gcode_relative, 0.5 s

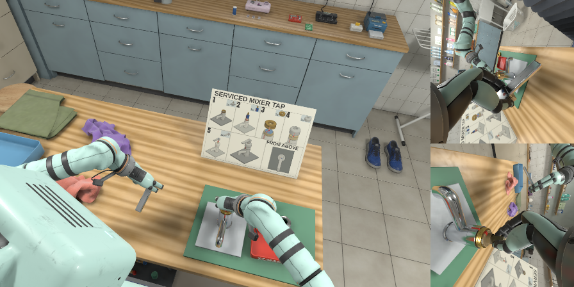R 469 -169 156, 58 0 -81, 0 100 0, 7, tips 12 28 105, 18 47 106, 4 48 105. L 432 69 212, 41 -10 -91, 24 97 0, 19, tips 13 -22 104, 18 -53 106, 4 -54 105. Base. Camera -51 -203 1001, 67 11 -74, 23 -97 6

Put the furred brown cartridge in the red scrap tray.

T1 G91 G1 X-2.2 Y-10.7 Z38.9 A0.0 B0.0 C0.0 S0.0
T2 G91 G1 X0.0 Y0.0 Z0.0 A0.0 B0.0 C0.0 S4.4
